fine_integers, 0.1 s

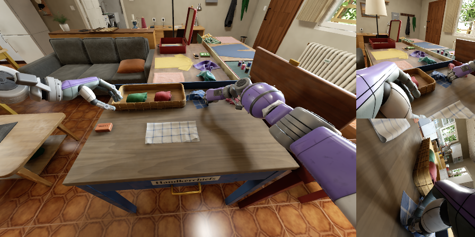R 739 -235 830, 58 0 -82, 14 98 10, 0, tips 15 43 125, 21 52 126, 4 49 126, -13 47 121. L 533 184 1012, -4 -65 -76, -95 26 -17, 33, tips 15 -23 124, 21 -71 125, 4 -71 125, -13 -71 122. Base. Head -5 45. Camera 182 -7 1265, 70 -6 -71, -9 -100 0
73876,-23499,82971,2211,25173,743,0,1474,4350,12524,2071,5173,12600,376,4921,12570,-1261,4664,12139,53308,18395,101231,15072,-21106,7502,3273,1483,-2297,12428,2103,-7082,12541,377,-7057,12504,-1251,-7145,12159,0,0,0,-868,7858

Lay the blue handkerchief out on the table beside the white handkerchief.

73778,-23487,83321,2213,25173,745,0,1734,6460,11682,1960,3765,12028,470,4318,12278,-1259,4670,12124,53308,18395,101231,15072,-21105,7502,3284,1495,-2286,12427,2101,-7087,12539,379,-7062,12500,-1249,-7103,12155,25,1,0,-874,7886
